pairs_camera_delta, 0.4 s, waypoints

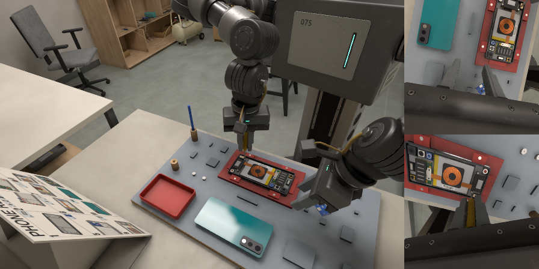R 119 32 651, 10 75 65, -99 4 11, 14. L 214 132 507, -30 53 79, 54 -59 60, 42. Camera 552, -10 -75 -65

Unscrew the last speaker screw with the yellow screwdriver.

R: position x=+0 y=-1 z=+1 rotation rx=+0.6 ry=+4.5 rz=+3.9 grip=-14 | L: position x=+0 y=+0 z=+0 rotation rx=+0.3 ry=+0.2 rz=-0.2
